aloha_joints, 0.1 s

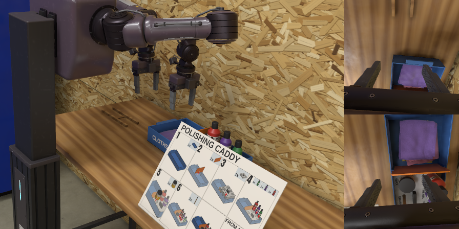R joints 106 53 -115 124 -73 1 73, 390 -198 212, 1 3 -100, 100 -8 1, 79. L joints 95 25 -105 110 -70 1 81, 400 23 199, -1 -12 -99, 100 -8 0, 80. Torso joints 875. Base. Camera -744 -1329 846, 64 66 -39, 74 -67 8
[1.666, 0.430, -1.824, 1.925, -1.221, 0.021, 1.407, 0.72, 1.854, 0.920, -2.009, 2.158, -1.274, 0.024, 1.280, 0.72, 0.875, 0.000, 0.000, 0.000]

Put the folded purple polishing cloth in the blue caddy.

[1.710, 0.528, -1.852, 2.048, -1.218, 0.024, 1.428, 0.81, 1.890, 0.951, -2.020, 2.230, -1.296, 0.033, 1.317, 0.81, 0.875, 0.000, 0.000, 0.000]
